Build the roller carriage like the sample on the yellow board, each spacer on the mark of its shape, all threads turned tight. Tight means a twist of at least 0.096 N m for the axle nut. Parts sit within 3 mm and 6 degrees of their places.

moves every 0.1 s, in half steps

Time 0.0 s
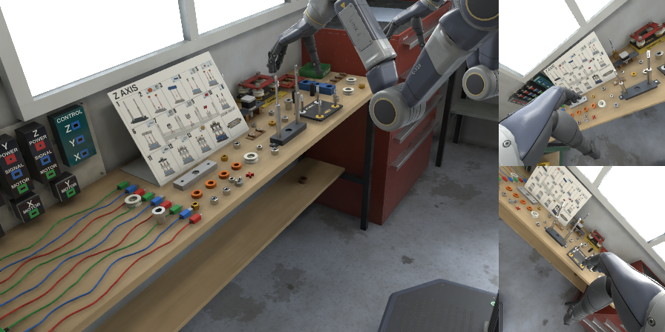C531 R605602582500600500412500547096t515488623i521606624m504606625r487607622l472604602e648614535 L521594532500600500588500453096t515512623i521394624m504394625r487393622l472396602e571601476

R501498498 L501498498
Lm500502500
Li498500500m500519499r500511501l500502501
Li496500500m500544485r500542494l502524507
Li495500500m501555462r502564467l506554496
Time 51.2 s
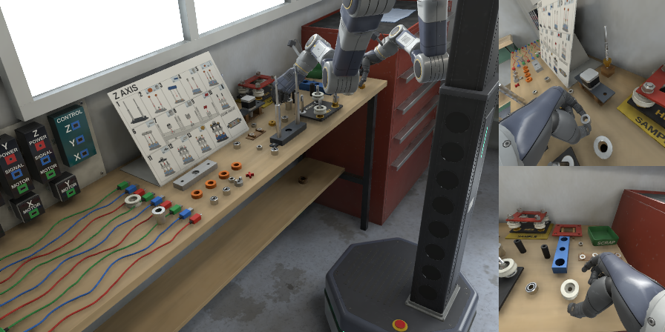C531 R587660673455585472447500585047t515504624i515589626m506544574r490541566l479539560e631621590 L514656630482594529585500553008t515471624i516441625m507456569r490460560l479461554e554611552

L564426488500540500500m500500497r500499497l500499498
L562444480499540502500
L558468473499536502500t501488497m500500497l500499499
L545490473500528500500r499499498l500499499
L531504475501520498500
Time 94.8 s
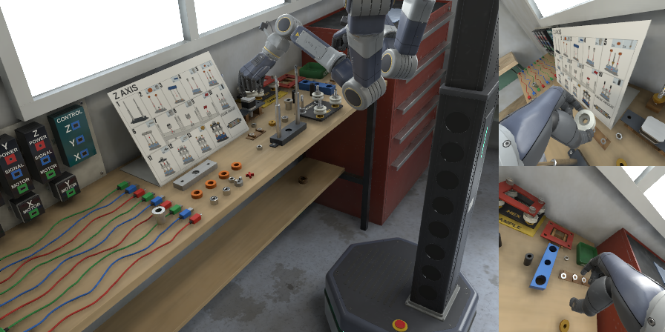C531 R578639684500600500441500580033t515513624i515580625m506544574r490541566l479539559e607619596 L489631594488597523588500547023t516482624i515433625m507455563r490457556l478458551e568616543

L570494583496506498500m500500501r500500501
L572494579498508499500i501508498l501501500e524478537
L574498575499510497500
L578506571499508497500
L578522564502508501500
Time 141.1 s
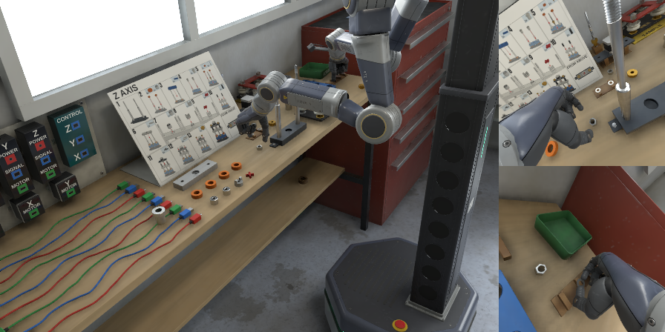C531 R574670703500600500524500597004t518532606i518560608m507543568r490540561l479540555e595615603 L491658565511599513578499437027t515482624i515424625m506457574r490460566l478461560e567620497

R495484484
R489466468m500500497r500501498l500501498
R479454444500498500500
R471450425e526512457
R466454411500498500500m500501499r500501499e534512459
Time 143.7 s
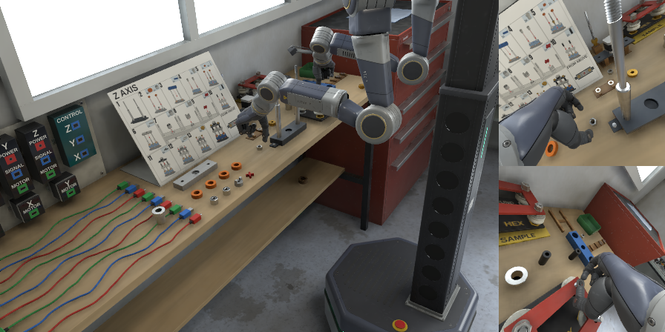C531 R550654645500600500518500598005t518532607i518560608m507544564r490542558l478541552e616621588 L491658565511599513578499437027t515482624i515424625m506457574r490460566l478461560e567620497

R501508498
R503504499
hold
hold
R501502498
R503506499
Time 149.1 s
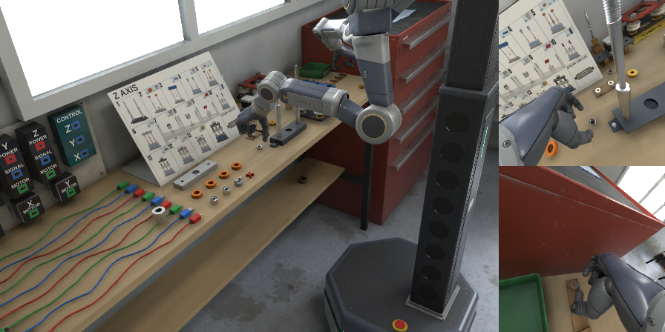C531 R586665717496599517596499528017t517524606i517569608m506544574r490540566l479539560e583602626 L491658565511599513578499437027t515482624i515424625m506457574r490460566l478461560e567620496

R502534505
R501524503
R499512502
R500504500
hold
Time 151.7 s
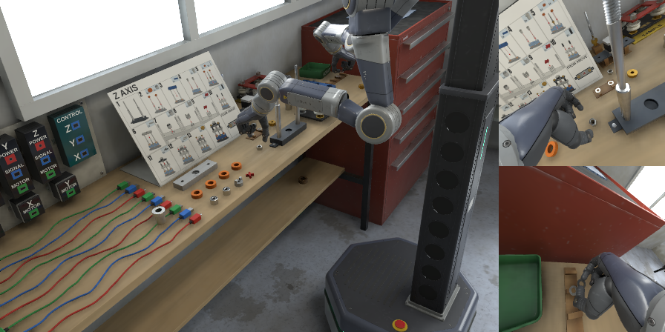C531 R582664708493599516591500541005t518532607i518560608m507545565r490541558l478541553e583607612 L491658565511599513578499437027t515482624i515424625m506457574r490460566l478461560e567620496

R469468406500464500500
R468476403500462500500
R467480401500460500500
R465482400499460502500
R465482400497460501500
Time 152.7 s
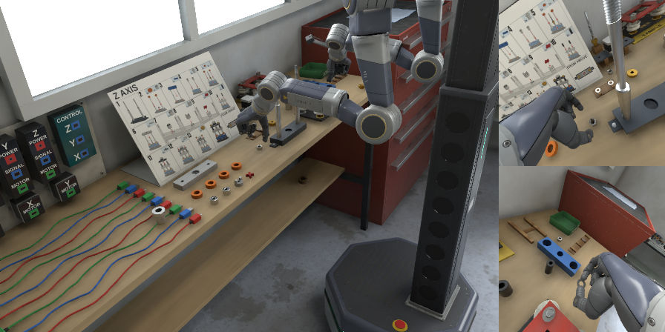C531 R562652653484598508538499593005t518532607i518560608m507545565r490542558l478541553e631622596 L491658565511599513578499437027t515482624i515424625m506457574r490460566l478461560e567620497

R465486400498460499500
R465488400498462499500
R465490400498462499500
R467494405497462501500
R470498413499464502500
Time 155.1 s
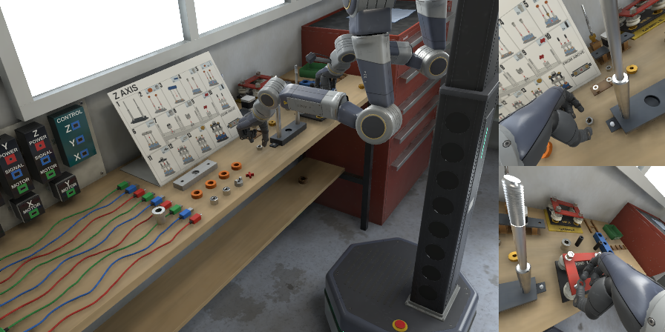C531 R547652613485599498483500598004t518532607i518560608m507544566r490542558l478541553e635621602 L491664566511598513578499437020t515478624i515428625m506457574r490460566l478461560e567620496

R502510501r500500501 L504524504i500504500
R502510501 L504514502t500496500i500504500
R503514499 Lt500496500i500504500
R503516499 Lt500496500i500504500
R501512498 Lt500496500i500504500
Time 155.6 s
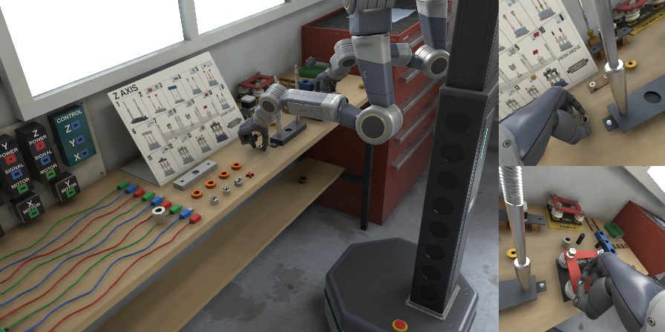C531 R547655613485599498483500598004t517532607i518560608m507544567r490542559l478540554e635621602 L491668566511599513578499437012t515472624i515434625m506457574r490460566l478461560e567620496

R500506500 Lt500496500i500504500
Lt500496500i501504500
R503500499 Lt500495500i501504500
L502500501t500495500i501504500
Lt500499500i499500500
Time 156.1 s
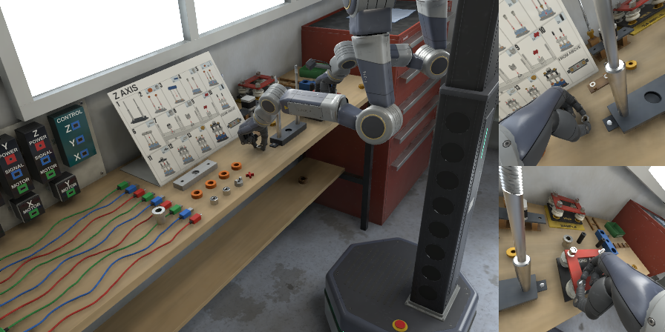C531 R547656613485599498483500599004t517532607i518560608m507544567r490542559l478540554e636621602 L491668566511599513578499437006t515469625i516439626m506457574r490460566l478461560e567620496

Rm500500499r500500499 L504496502t500495498i500504498l501500499
Rt500501499i500498499m500500499r500500499 L508480506503502499500t501491497i501508497m500500497r500500498l501499498
Rt500499500i500501500m500500501r500500501 L513456513503506499500t501488496i502511496r500500497l501499497
R503480499t500497500i500502500m500500501r500500501 L517436524504508497500t501491497i502509497m500500497r500500497
R505462503t500496501i500504500 L518422536504510497500t500495499i500505499m500500497r500500497l501500498
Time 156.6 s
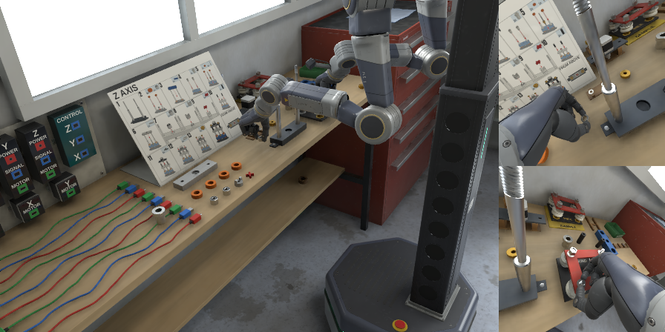C531 R547655613485599498483500598006t517531607i518561608m507544567r490542560l478540554e635621602 L494659570513598515576500435004t515467624i516440625m507457571r490460563l479460557e567620498

R518462522501500498500t500494501i499507500m500500501r500500501l500500501e506498510 L512418551504510497500t500496499i500504499m500500497r500500497l500500498
R532472543t500494500i499508500m500500504r500500502l501499502e521494524 L506422564501508498500m500500497l500500498
R544480563499500497500m500500505r500500503l501499504e538490535 L506426572500506500500m500500497r500499498l500499498
R555482577500500496500i499503499m500500505r500500503l501499504 L511430575500504500500m500499498
R560482577502500496500t500500499l500500503 L522446581497502501500
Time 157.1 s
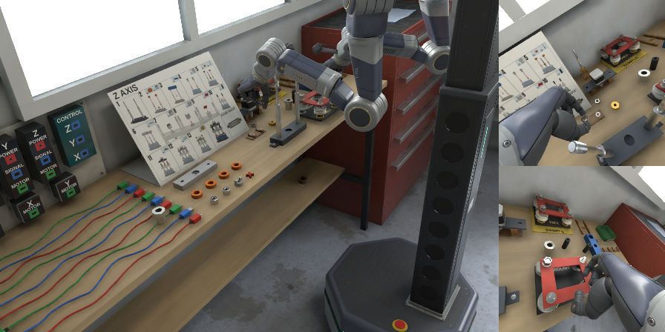C531 R556647626488599498482500598017t517524607i517569608m507544572r490542563l479539557e643619609 L496638587515598515571500430005t515468624i516439625m507456567r490460560l479460554e564622523

R561484578502500496500m500500502r500500502l500500502 L535466585496500503500r500499499
R561488580502500496500e557474524 L552480584496498504500e512490538
R559490579500500496500e553474520 L566488578495498506500e519492525
R559490579501500494500r500499501e547474513 L576492572494496508500
R559490579e544476506 L581498566494494508500
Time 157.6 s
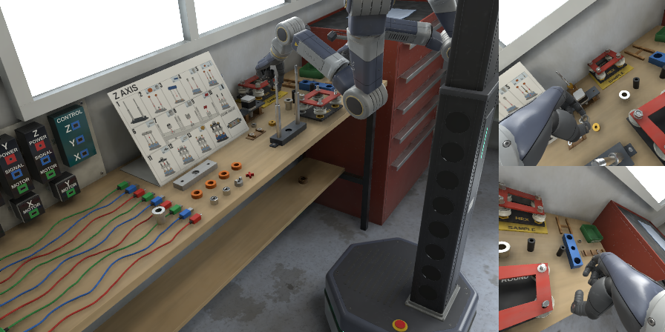C531 R573644649492600498482500598017t517524606i517570607m507543574r490541565l479539559e658612615 L511633610510599510572499431005t515468624i516439625m507456566r490459559l479459554e567619534

R560488577502500496500r500499501e542476506 L587504555495496506500
R560488577502500496500e536478505 L591512541496496504500t501494498i501506498
R557490578502500496500e530478506 L591522519499496502500t501493498i501507498m500500499r500499499l500500499
R557490578503500495500e527476509 L589532498503496499500t501492498i502508498m500500498r500499498l500499498
R558488576503500495500e525476513 L576534478504496496500t501490497i502509497m500500497
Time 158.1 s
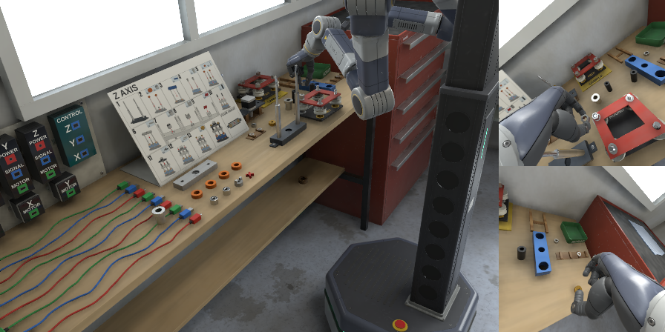C531 R590642672496600499482500598017t517524606i517570607m507543574r490540566l479539559e669605617 L536638619506600508575500434005t515467624i516440625m507456565r490458558l478459553e571620529

R556488575502502496500e523476516 L562532466506498492500t501494499i501506499r499499498
R549490567502502496500e520476519 L546528467508498493500t500493498i500507498
R543492557502500496500 L530520472507498495500t500496499i500504499m500500501r499500500
R535492547 L515512483503500495500m500500502r500501501l500501501
R526494533501500498500 L505502494m500500503r500501502
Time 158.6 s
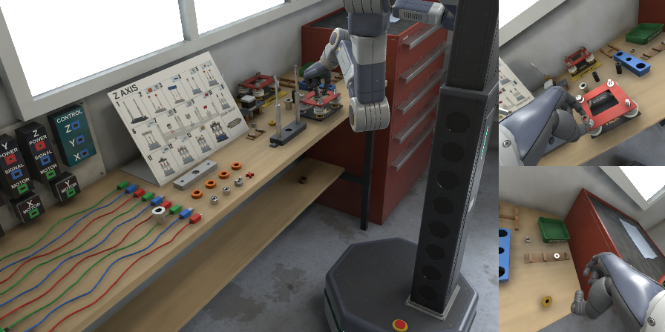C531 R603639690499600500483500598017t517524606i517570607m507543574r490540566l479539559e674599621 L547644613511598513576500435005t515468624i516439625m507456564r490458557l478459552e565622514

R514496516
hold
hold
R500498496
hold
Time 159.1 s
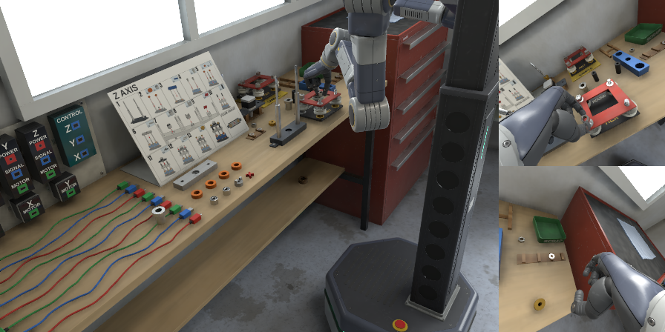C531 R605639692500600500483500598017t517524606i517570607m507543574r490540566l479539559e674598622 L547644613512598513576499435005t515468624i516439625m507456566r490458559l478459553e565622515

hold
R500500496
R498500495 L500500496
hold
hold
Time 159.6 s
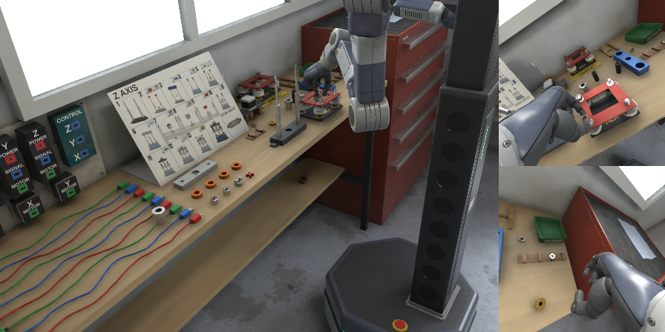C531 R604639692500600500483500598017t517524606i517570607m507543574r490540566l479539559e674599622 L547645612512598513576499435005t515468624i516439625m507456566r490458559l478459553e565622514

hold
hold
L499504497
L497510496
L496512496
L497512496
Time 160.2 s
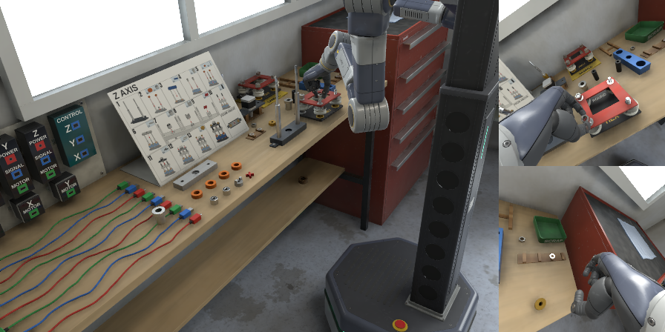C531 R604639692500600500483500598017t517524606i517570607m507543574r490540566l479539559e674599622 L546647612512598513576499435005t515468624i516439625m507456566r490458559l478459553e564622513

L499514497
L501516498
L499512497
L499508497
hold
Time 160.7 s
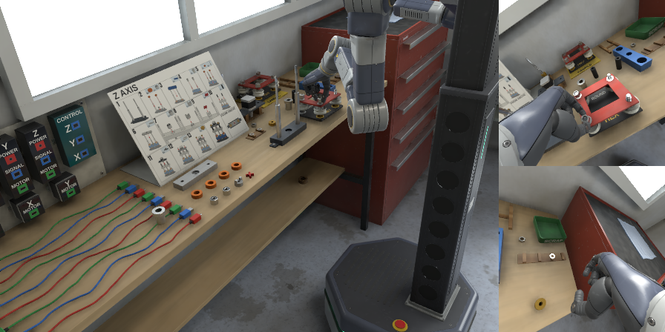C531 R604639692500600500483500598017t517524606i517570607m507543574r490540566l479539559e674599622 L546650612512598513576499435005t515468624i516439625m507456566r490458559l478459553e563622512

hold
L502498496
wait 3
R497486479
R496474460 Lt502496499r500500501l501500501
R494470445
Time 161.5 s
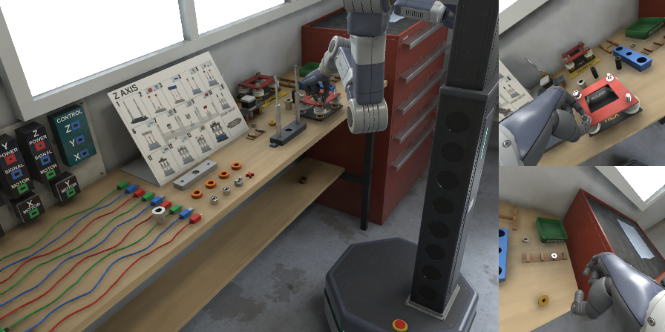C531 R604636688500600500483500598017t517524606i517570607m507544574r490540566l479539559e675599620 L546650612512598513576499435005t515467624i516439625m507456566r490458559l478459553e563622512

R491472437
R491478446e505500489 Lt501496499i501506498
R494484459 Lt501495499i501507498r500500499
R498492477 Lt501494498i501509497m500500499r500499498l500500499
Lt501493498m500500498l500499498
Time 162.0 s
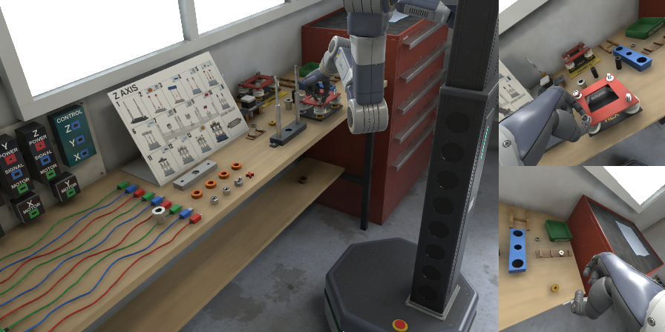C531 R602631676500600500483500598017t517524606i517570607m507544574r490540566l479539559e676599617 L546650612512598513576499435005t516467624i516439625m507456566r490458559l478459554e563622512

R499498497 Lt501496499i501506498r500499498
Lt501495499i501507498r500500499
Lt501497500i501505499l501500500
R503502495 Lm500500501r500501501l501501501
R506506492498500499500 Lm500500502
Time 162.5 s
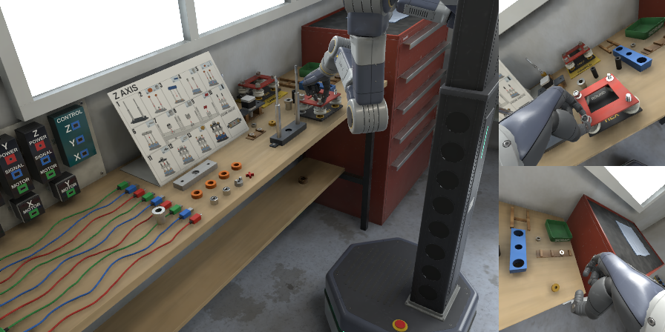C531 R602632676500600500483500598017t517524606i517570607m507544574r490540566l479539559e676599616 L546650612512598513576499435005t516467624i516439625m507456565r490458558l479459552e563622512

R511512488496502498500e495512479 Lr500500502l500501501
R516518481495502497500e490520466
R517524475493502496500e488522458
R517526471490502497500e482524451
R514528467490502497500e477528444
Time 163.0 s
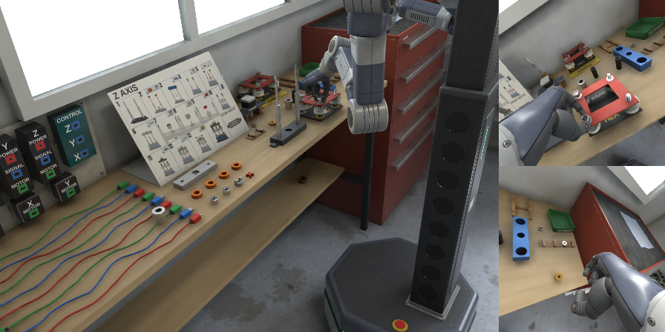C531 R606638671502600493485507599017t517524606i517570607m507544574r490540566l479539559e673604607 L546650612512598513576499435005t516467625i516439626m507456566r490458559l478460553e563622512

R508528466492502498500e469530442
R503522468491502500500e460532442
R498516472493500501500e450532443
R490512479495498502500e441532448
R487504487496498503500e435530456
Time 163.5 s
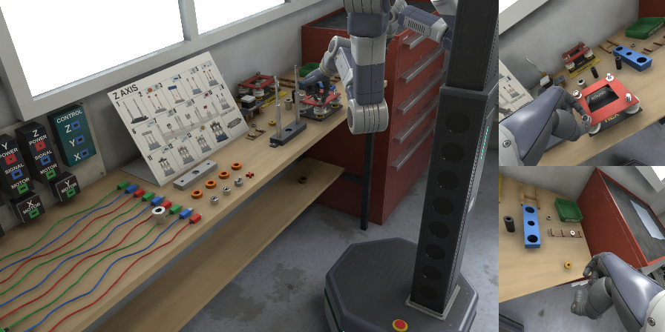C531 R606644663502599486485514598017t517524606i517570607m507544574r490540566l479539559e662613591 L546650612512598513576499435005t516467625i516439626m507456566r490458559l478460553e563622512

R484496496498500504500e432526466
R483488507503500504500e430524478
R485482517505498503500e432522488
R488476523507498504500e435520496
R493472528510498503500e440516503
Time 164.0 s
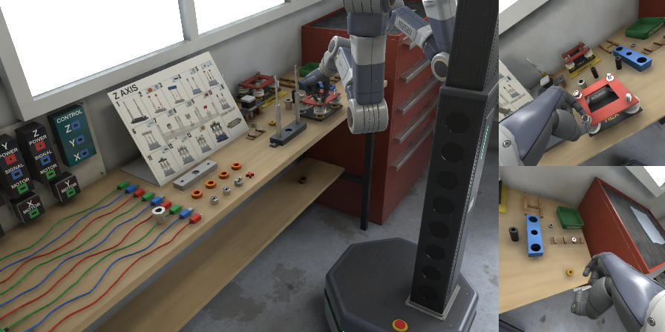C531 R601640666498599489483511598017t517524606i517570607m507544574r490540566l479539559e643619585 L546650612512598513576499435005t516467625i516439626m507456566r490458559l478460553e563622512

R498470530512498499500e448512510
R501468530510500498500e457508514
R503472526510500498500e465506516
R504476522507500499500e473504513
R507480517507500499500e481502511
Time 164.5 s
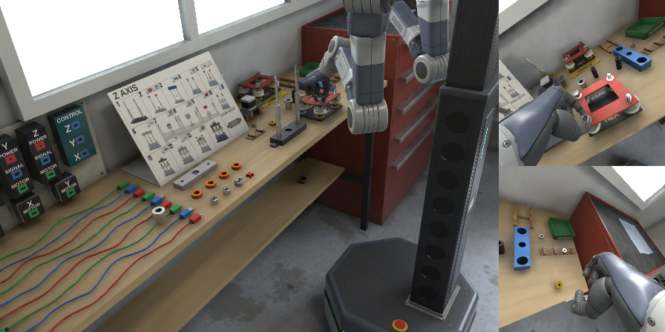C531 R601633675499600498483502598017t517524606i517570607m507544574r490540566l479539559e631621589 L546650612512598513576499435005t516467625i516439626m507456566r490458559l478460553e563622512

R506488510
hold
hold
R498498499500502500500 Lt500497499l501500501
R491490513500512500500 L501500498t500499499i500503499l500500501
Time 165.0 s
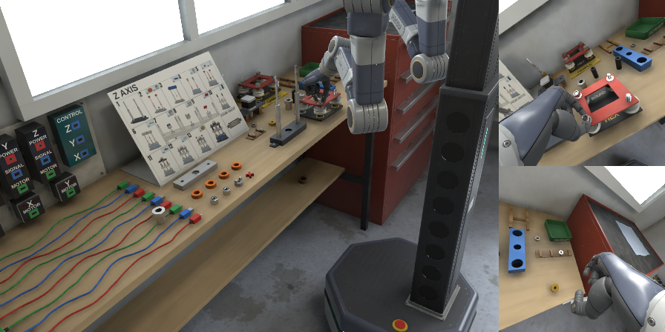C531 R602631677500600500483500599017t517524606i517570607m507544574r490540566l479539559e630622590 L546650612512598513576499435005t516467625i516439626m507456566r490458559l478460553e563622512

R481488529500522500500 Lt500501500i500499500l500500499
R469506545501532498500 L501490498t500502500i500498500l500500499
R460530556501542498500 L503478495t500503500i500497500
R458550562502546501500 L512470481t500504500i500496500
R457564563502546501500 L523470463t500507500i499494500m500500502r500500502l500500502
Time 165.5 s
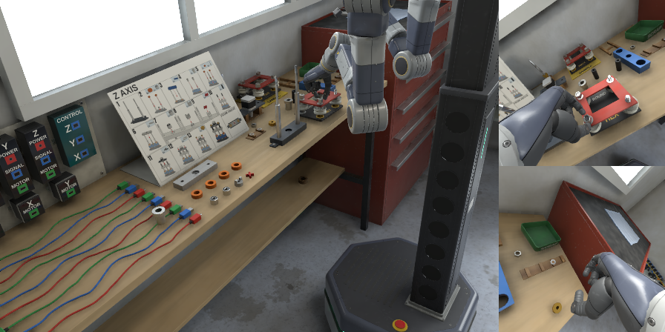C531 R593637690500600500516500599017t517524606i517570607m507544574r490540566l479539559e618622601 L547646611512598513576500435010t515470624i516435626m507456566r490458560l478460553e563622512

R457572563500546500500 L526474439r500502503l501502503
R458572562502546501500 L524478420r500501504l501502503
R461566554503542499500 L508482412500500500500m499500502r500502503l501501503
R468560546503536499500 L490486412r500500502
R477546537502528501500 L478488424m500500502r500500502e447470426
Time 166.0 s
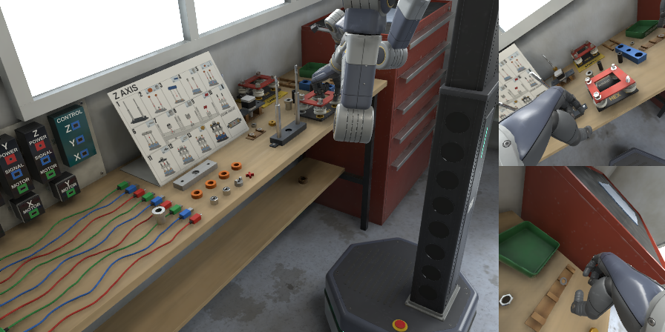C531 R582656707501600500554500584017t517524606i517570607m507544574r490540566l479539559e602616614 L551640590511598514576500435018t515476624i515431626m506456569r490460564l479462557e550618493

R485532526502518501500 L472490439m500500502r500500502l500500501e457470438
R492516512500510500500 L475494456m500500502l500500501
R499504502 L480496468m500500502l500500501
L491496482m500500502l500499501
Lm500500502
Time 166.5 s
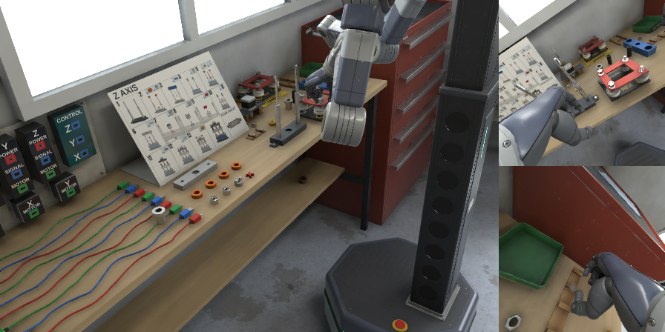C531 R579660710501600500562500579017t517524606i517570607m507544574r490540566l479539559e598614618 L545639579511598514576500435018t515476624i515430626m506456572r490460566l479461559e543612481

L501500498
Lm500500502
hold
hold
R504516497
R505534498
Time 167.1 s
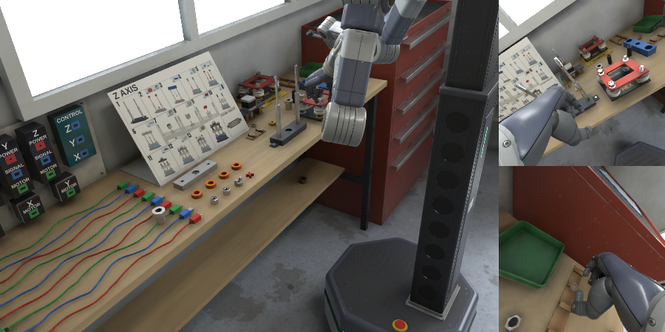C531 R580663710501600500562500579017t517524606i517570607m507544574r490540566l479539559e599614618 L545639579511598513576500435018t515476624i515430626m506456574r490460566l479461559e543612481

R505540498
R505536498
R504524497
R501512498
R500504500
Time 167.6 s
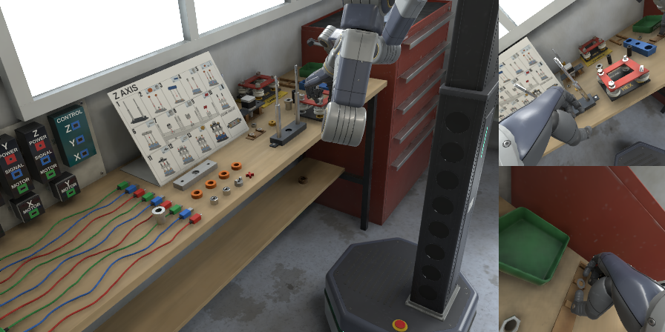C531 R580670710501600500562500579017t517524606i517570607m507544574r490540566l479539559e600614618 L545639579511598513576500435018t515476624i515430626m506456574r490460566l479461559e543612481

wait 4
R503498499
hold
hold
hold
Rt500505500i501495500
hold
R504498497
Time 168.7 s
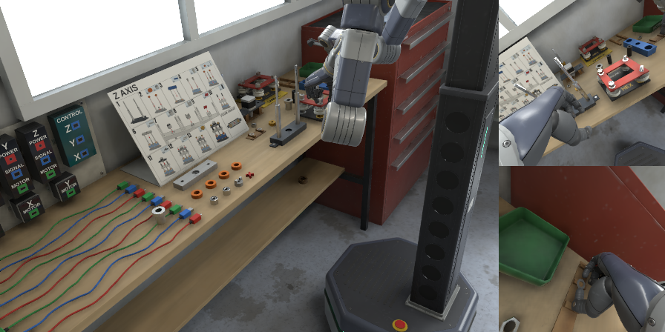C531 R580670710501600500562500579011t517528606i518566607m507544574r490540566l479539559e600614619 L545639579511598513576500435018t515476624i515430626m506456574r490460566l479461559e543612481

Rt500502500i500495500
hold
Rt500502500i500495500
Rt500503500i501495500
Rt500503500i500495500
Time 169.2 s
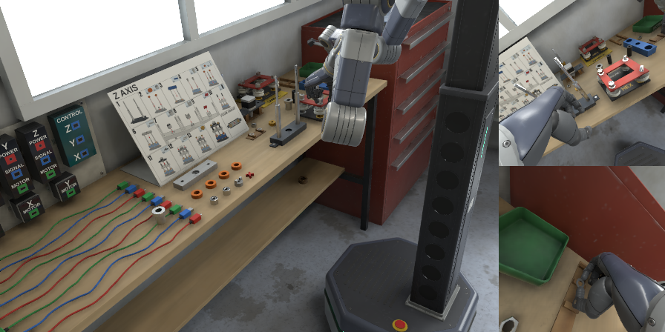C531 R581670710501600500562500579006t517531607i518560608m507543574r490540566l479539559e600614618 L545639579511598513576500435018t515476624i515430626m506456574r490460566l479461559e543612481

Rt500500499i500499499
Rt501502498i501498498m500500498r500500498l500500498
Rm500500497r500500497l501500497
Rt500504499i500497499m500500497
Rm500500497r500500497l501501497
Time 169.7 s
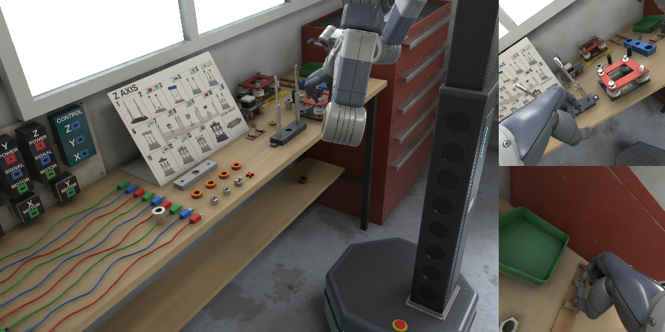C531 R581670710501600500562500579004t518532606i518559607m507544571r490540563l479539557e600614618 L545639579511598513576500435018t515476624i515430626m506456574r490460566l479461559e543612481

Rm500500497r500500497
R501500498t500502499i501496499m500500497l500500498
Rm500500497r500500497l500500498
R500498496t500501499m500500497r500501498l500501498
R499486484500494500500m500501498
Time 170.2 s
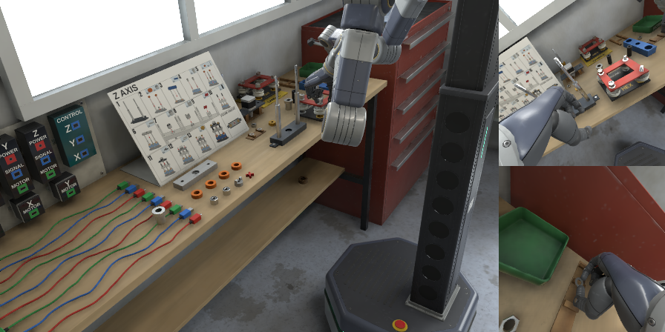C531 R580670710501600500561500579004t518533606i519559608m507544566r490541559l479540553e600614618 L545639579511598513576500435018t515476624i515430626m506456574r490460566l479461559e543612481

R496472469500490500500t500500499i500497498r499502499
R491462446502486501500m500500501r500501500l500500501
R488460427502480501500r500500501
R483464413500478500500t500501500m500500502
R482468408498478499500
